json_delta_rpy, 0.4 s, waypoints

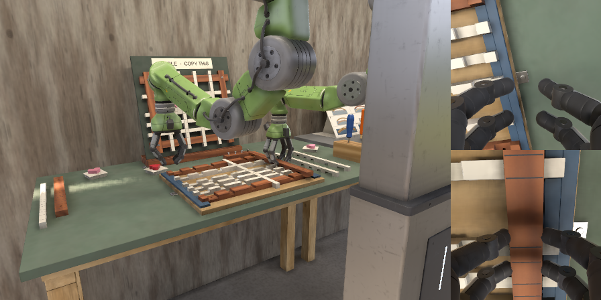R 473 -139 888, 1 0 -100, -1 -100 0, 26, tips 18 -21 146, 18 22 146, -18 21 146, -18 -21 146. L 470 305 965, -1 0 -100, 21 98 0, 22, tips 18 19 146, 18 -19 146, -18 -20 146, -18 19 146. Base. Camera -398 591 1210, 85 -48 -24, -50 -87 -3

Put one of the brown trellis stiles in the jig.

{"right": {"position": {"x": -0.2, "y": -0.5, "z": -11.3}, "rotation": {"roll": 0.1, "pitch": -0.1, "yaw": 0.0}, "grip": 0.09, "thumb": {"thumb_x": 0.0, "thumb_y": 14.4, "thumb_z": -5.6}, "index": {"index_x": 0.0, "index_y": -20.6, "index_z": -7.6}, "middle": {"middle_x": 0.0, "middle_y": -20.5, "middle_z": -7.6}, "ring": {"ring_x": 0.0, "ring_y": 20.4, "ring_z": -7.6}}, "left": {"position": {"x": 0.0, "y": -0.1, "z": 0.1}, "thumb": {"thumb_x": 0.0, "thumb_y": 0.0, "thumb_z": -0.1}, "index": {"index_x": 0.0, "index_y": -0.4, "index_z": 0.0}, "middle": {"middle_x": 0.0, "middle_y": 0.6, "middle_z": 0.0}, "ring": {"ring_x": 0.0, "ring_y": 0.1, "ring_z": -0.1}}, "base": {"forward": 0.1, "left": -0.1, "turn_left": 0.0}}
